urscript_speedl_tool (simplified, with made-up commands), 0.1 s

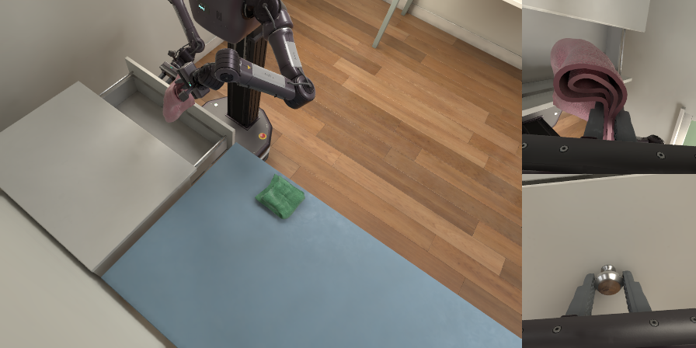R -387 1270 1179, -59 26 -77, -80 0 61, 34. L -204 903 854, -59 67 45, -53 -74 41, 10. Base. Camera 1940, 8 87 49, 100 -9 0

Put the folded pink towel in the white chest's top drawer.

right: speedl(in_tool([-0.010, 0.001, -0.037, 0.00, 0.00, 0.00]), a=5)
right: rq_move(202)
left: speedl(in_tool([0.000, 0.000, 0.000, 0.00, 0.00, 0.00]), a=5)
left: rq_move(243)
set_base([0.000, 0.000, 0.00])
